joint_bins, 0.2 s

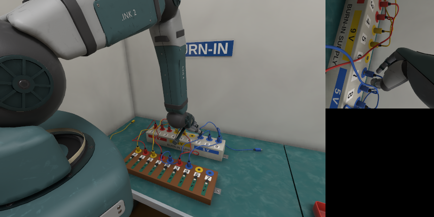R joints -13 64 108 -51 -63, 639 115 103, 65 -39 -65, 52 85 0, 9, tips 15 30 124, 15 64 125, 7 43 74. Torso joints 798. Base. Camera 62 -236 508, 64 66 -39, 70 -71 -6

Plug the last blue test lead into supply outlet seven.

128 129 127 128 128 23 128 128 128 128 128 128 128 128 128 128 128 128 128
